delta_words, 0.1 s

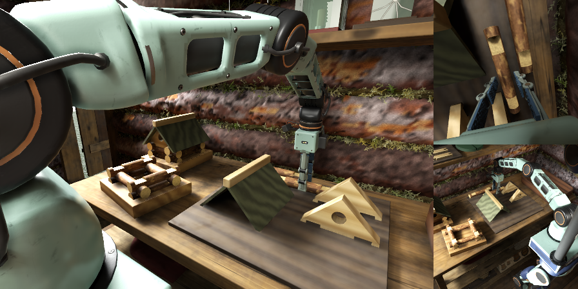R 287 343 701, 5 100 8, 58 -10 81, 46. Base. Camera 391, 0 29 96, 100 1 0

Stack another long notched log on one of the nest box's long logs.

R right 1 down 7 away 1 tipaway 0 B500500500
